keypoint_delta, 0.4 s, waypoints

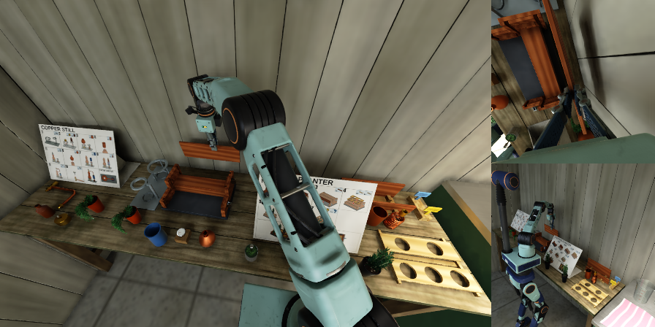R -141 507 625, 2 99 14, 15 -15 98, 8. Base. Camera 759, 0 71 71, 100 0 0

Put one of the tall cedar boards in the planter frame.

R463507483494499477492507461 B500500500
